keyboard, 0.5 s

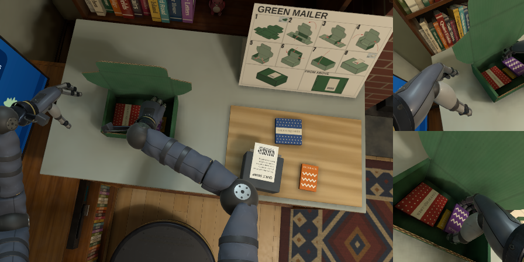R -158 1017 292, 0 100 -1, 11 0 99, 79, tips 15 3 125, 21 97 126, 4 97 125, -12 97 122, -27 95 107. L -390 925 299, 34 94 -6, -18 0 -98, 93, tips 15 8 124, 21 -98 126, 4 -102 126, -12 -103 122, -28 -100 105. Base. Camera 1214, 0 97 24, 100 0 0

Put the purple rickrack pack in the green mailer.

R> f3 x15 thumb 0 -9 0 index 0 3 -1 middle 0 3 0 ring 0 1 0
